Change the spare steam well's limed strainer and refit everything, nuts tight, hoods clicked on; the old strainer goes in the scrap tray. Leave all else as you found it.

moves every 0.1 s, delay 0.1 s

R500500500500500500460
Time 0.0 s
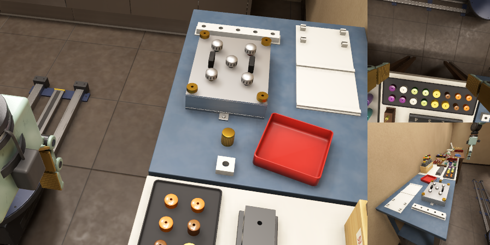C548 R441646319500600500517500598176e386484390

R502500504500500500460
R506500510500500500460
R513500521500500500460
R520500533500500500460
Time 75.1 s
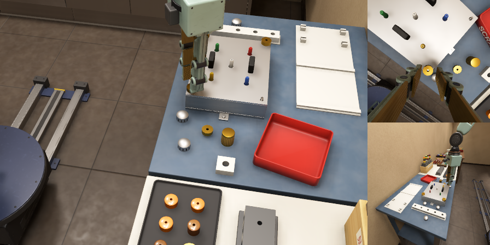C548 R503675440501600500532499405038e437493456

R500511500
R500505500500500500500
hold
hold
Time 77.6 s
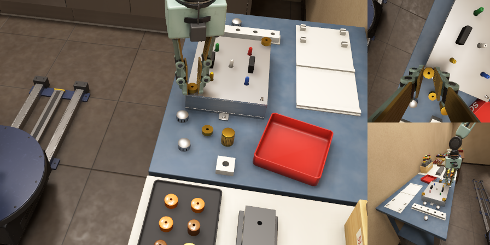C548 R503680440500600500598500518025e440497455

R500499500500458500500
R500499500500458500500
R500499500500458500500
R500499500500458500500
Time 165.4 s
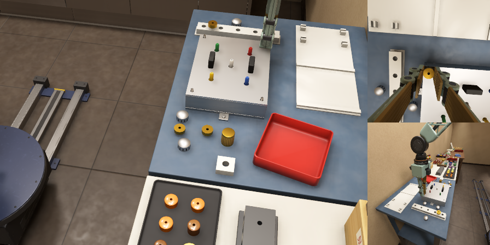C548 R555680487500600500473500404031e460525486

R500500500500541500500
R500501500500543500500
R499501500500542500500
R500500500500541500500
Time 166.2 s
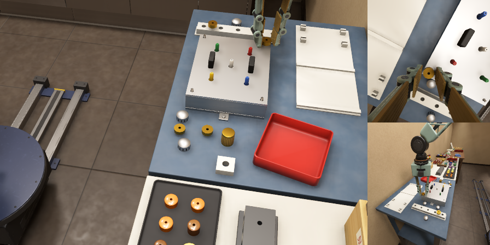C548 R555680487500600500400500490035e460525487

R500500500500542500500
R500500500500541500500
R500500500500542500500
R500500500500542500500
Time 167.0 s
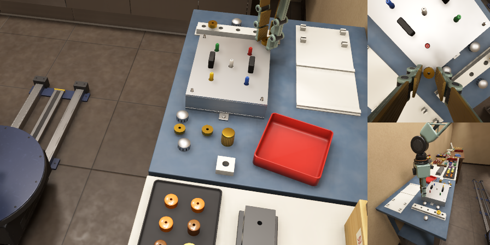C548 R555680487500600500457500590035e460525487

R500500500500542500500
R500500501500541500500
R500500501500541500500
R500500500500541500500
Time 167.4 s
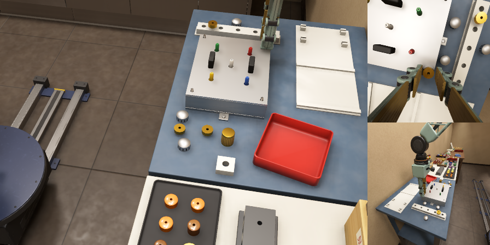C548 R555680487500600500517500599035e460525487

R500500500500542500500
R500500500500542500500
R500500500500542500500
R500500500500541500500
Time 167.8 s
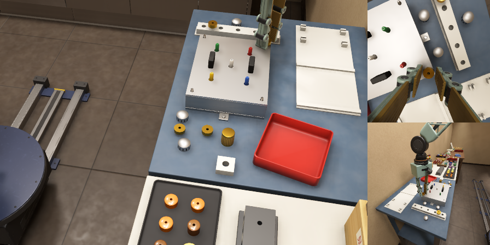C548 R555680487500600500570500571035e460525487

R500500500500542500500
R500500500501542500500
R500500500501542500500
R500500499500541500500
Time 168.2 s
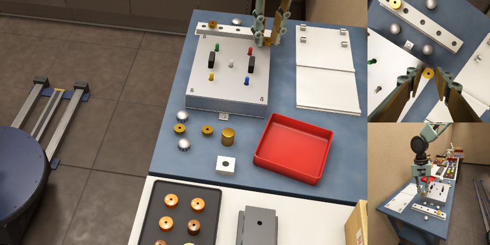C548 R555680487500600500598500518035e460525487

R500500500500537500479
R500500500500522500500
hold
hold
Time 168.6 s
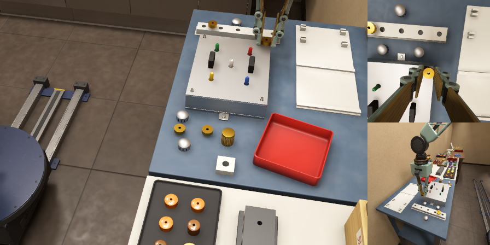C548 R555680487500600500597500475026e460525487

R500500500
hold
R500500500500494500500
R500500500500479500500
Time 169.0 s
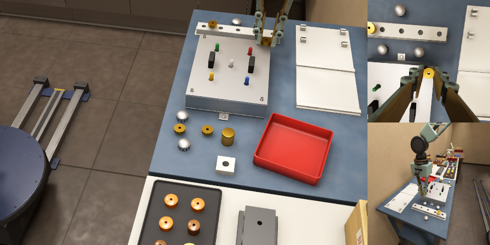C548 R555680487500600500597500477025e460525487

R500500500500465500500
R500500500500460500500
R500500500500459500500
R500499500500458500500
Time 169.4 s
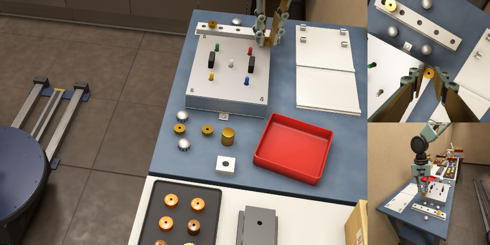C548 R555680487500600500597500525025e460525486

R500499500500458500500
R500499500500458500500
R500499500500458500500
R500499500500458500500
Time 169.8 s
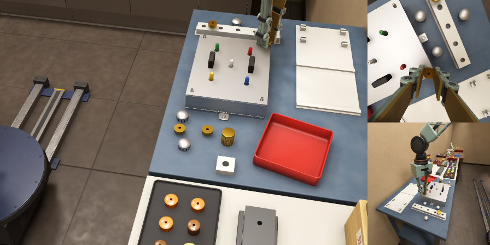C548 R555680487500600500564500576025e460525486

R500499500500458500500
R500499500500459500500
R500499500500459500500
R500499500500458500500
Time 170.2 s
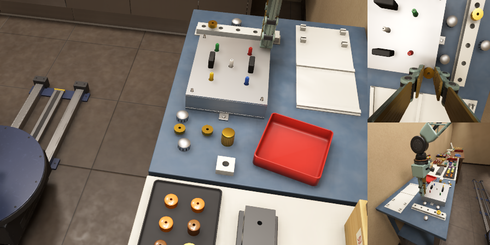C548 R555680487500600500509500600025e460525487

R500499500500458500500
R500499500500458500500
R500499500500459500500
R500498500500458500500
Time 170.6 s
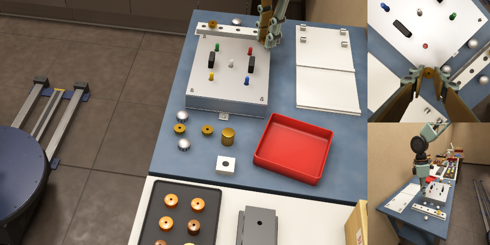C548 R555680487500600500450500587025e460525487

R500498500500458500500
R500498500500458500500
R500498500500458500500
R500498500500458500500
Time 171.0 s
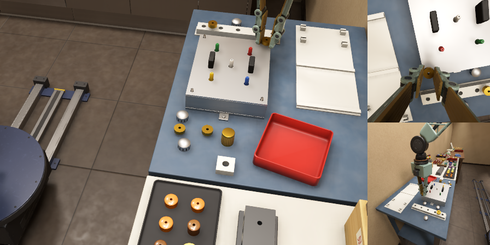C548 R555680487500600500409500542025e460525487

R500498500500459500500
R500498500500459500500
R500498500500458500500
R500498500500458500500
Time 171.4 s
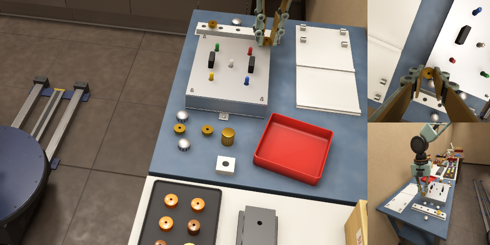C548 R555680487500600500402500483025e460525487

R500498500500458500500
R500498500500458500500
R500498500500458500500
R500497500500458500500
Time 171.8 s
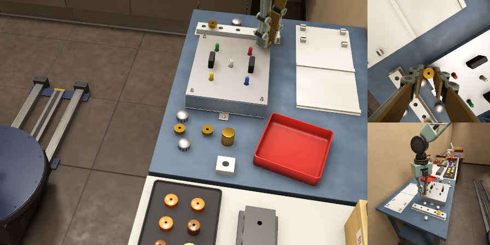C548 R555680487500600500430500429025e460525487

R500497500500459500500
R500497500500466500500
R500497500500482500500
R500497500500495500500
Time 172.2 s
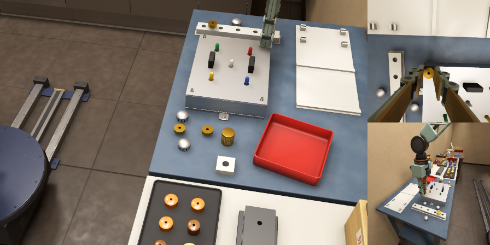C548 R555680487500600500476500403025e460525487

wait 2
R500499500500500500510
R500500500500503500500
R500500500500517500500
R500500500500532500500
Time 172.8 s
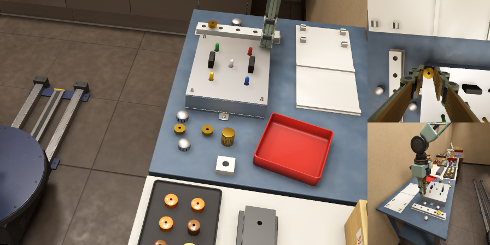C548 R555680487500600500475500403028e460525487

R499500500500540500500
R499501500500541500500
R500500500500541500500
R500500500500541500500
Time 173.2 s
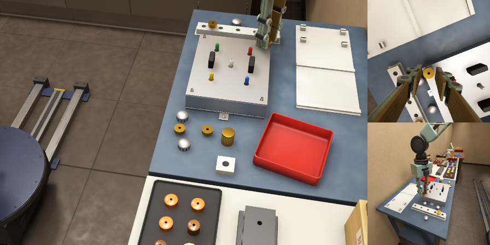C548 R555680487500600500430500429035e460525487

R500501500500541500500
R500500500500542500500
R500500500500541500500
R500500500500541500500
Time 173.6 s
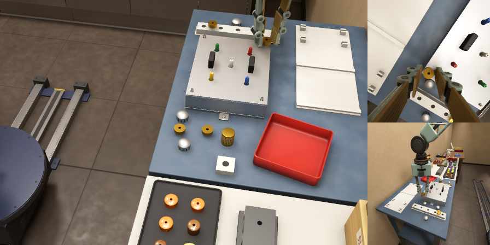C548 R555680487500600500401500489035e460525487

R500500500500541500500
R500500500500542500500
R500500500500542500500
R500500500500541500500
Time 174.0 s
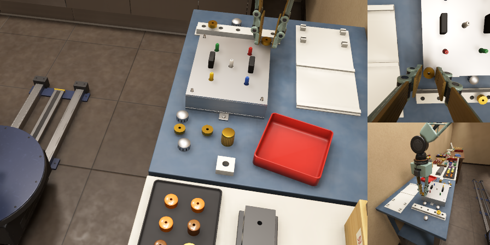C548 R555680487500600500409500541035e460525487

R500500500500541500500
R500500500500541500500
R500500500500541500500
R500500500500541500500
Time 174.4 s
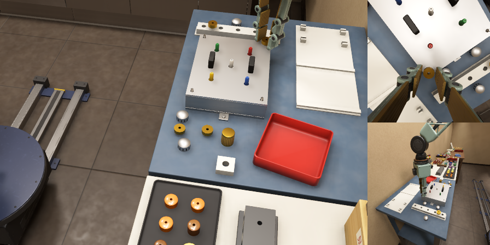C548 R555680487500600500448500585035e460525487

R500500500500541500500
R500500500500541500500
R500500500500541500500
R500500500500541500500
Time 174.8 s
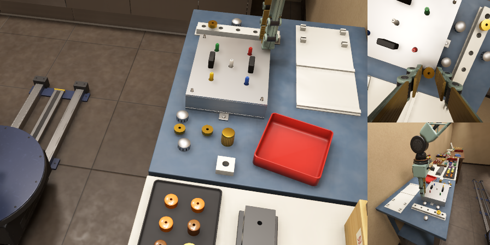C548 R555680487500600500505500600035e460525487

R500500501500541500500
R500500500500541500500
R500500500500541500500
R500500500500541500500
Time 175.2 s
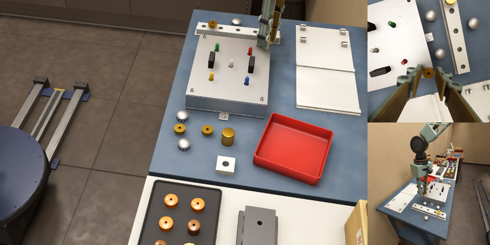C548 R555680487500600500567500575035e460525487

R500500500500541500500
R500500500500542500500
R500500500500542499500
R500500500500541499500
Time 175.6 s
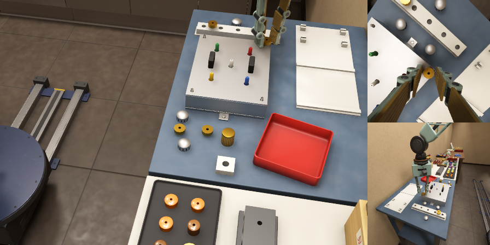C548 R555680487500600500595500530035e460526487

R499500500500541500500
R500500500500541500500
R500500500500541500500
R500500500500541500500
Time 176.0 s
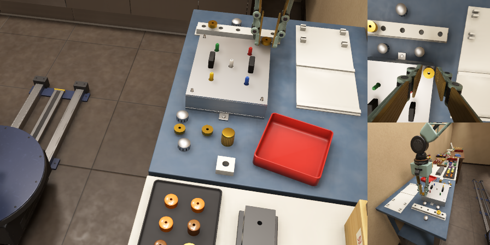C548 R555680487500600500593500464035e460525487

R500500500500541500500
R500500500500541500479
R500500500500531500500
R500500500500515500500
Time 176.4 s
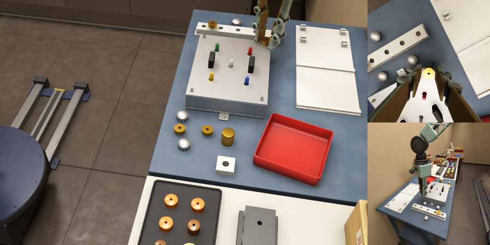C548 R555680487500600500562500422035e460525487

hold
hold
hold
hold
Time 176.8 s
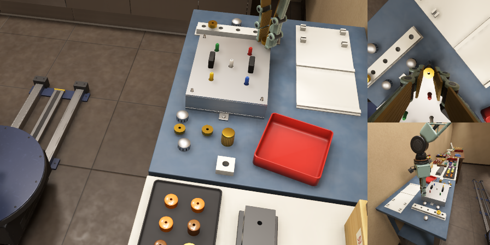C548 R555680487500600500551500414025e460525487

hold
R500500500500483500500
R500500500500466500500
R500500500500459500500
R500500500500459500500
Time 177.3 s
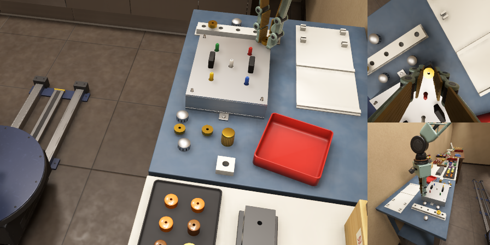C548 R555680487500600500570500429025e460525487

R500500500500459500500
R500500500500458500500
R500500500500458500500
R500499500500459500500
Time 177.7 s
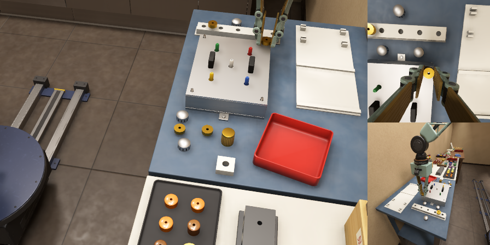C548 R555680487500600500599500489025e460525487

R500499500500459500500
R500499500500459500500
R500499500500459500500
R500499500500459500500
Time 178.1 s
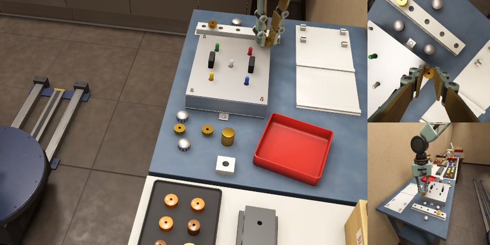C548 R555680487500600500588500547025e460525487

R500499500500459500500
R500499500500458500500
R500499500500458500500
R500499500500459500500
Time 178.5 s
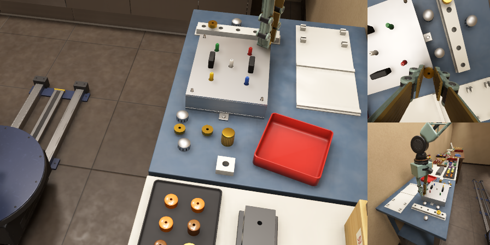C548 R555680487500600500552500585025e460525487

R500499500500459500500
R500499500500459500500
R500499500500459500500
R500499500500459500500
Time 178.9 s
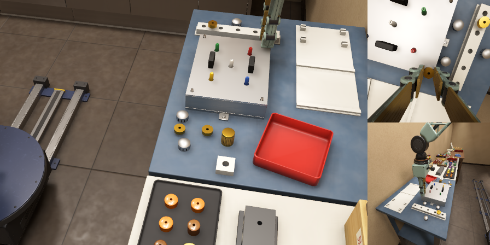C548 R555680487500600500495500600025e460525486

R500499500500458500500
R500499500500458500500
R500498500500459500500
R500498500500459500500
